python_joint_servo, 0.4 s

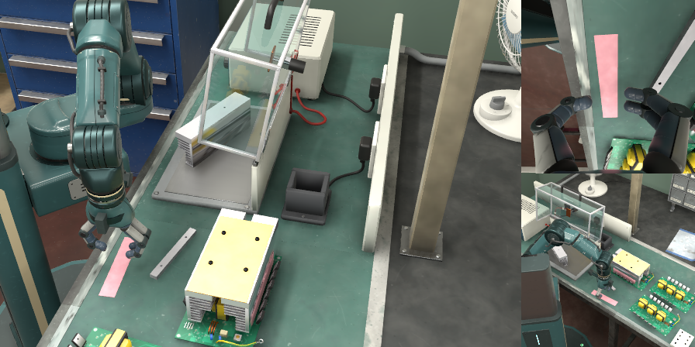R joints 3 115 28 95 0 57 -76, 37 -315 33, 0 0 -100, 75 -66 0, 36, tips 0 -26 108, 10 25 109, -10 25 109. Torso joints 507. Camera -170 -1097 838, 42 65 -63, 85 -53 1
arm.servo_j([0.044, 2.010, 0.493, 1.657, -0.003, 0.992, -1.333])
arm.gripper.move(0.036)
arm.move_thumb(0.000, -0.026, 0.108)
arm.move_index(0.010, 0.025, 0.109)
arm.move_middle(-0.010, 0.025, 0.109)
torso.move(0.507)

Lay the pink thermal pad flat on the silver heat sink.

arm.servo_j([0.040, 2.013, 0.527, 1.670, -0.003, 0.944, -1.333])
arm.gripper.move(0.037)
